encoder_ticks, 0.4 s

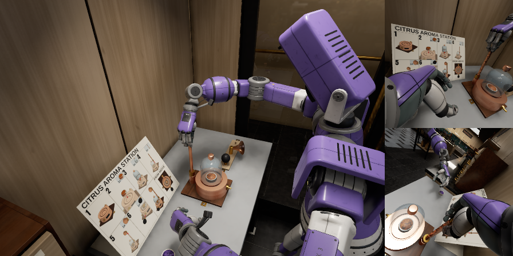R joints 97 28 -83 67 116 -72 -57, 526 -55 1118, 1 0 -100, -4 100 0, 9, tips 15 34 125, 24 58 125, 6 57 126, -10 40 66. L joints 16 74 -27 112 102 -29 17, 397 217 1013, -7 -71 -70, -100 9 0, 44, tips 15 -17 124, 24 -76 125, 6 -76 125, -10 -40 66. Torso joints 531. Base. Camera 139 681 1749, 37 -74 -55, -91 -41 -5
3149,2372,1099,2815,3368,1227,1396,9,15,34,125,24,58,125,6,57,126,-10,40,66,2232,2888,1741,3324,3209,1718,2238,44,15,-17,124,24,-76,125,6,-76,125,-10,-40,66,531,0,0,2048

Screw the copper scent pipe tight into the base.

3146,2344,1109,2765,3383,1177,1322,0,16,43,122,23,53,124,6,52,124,-10,40,65,2232,2886,1742,3322,3211,1717,2235,44,15,-17,124,24,-76,125,6,-76,125,-10,-41,65,531,0,0,2048
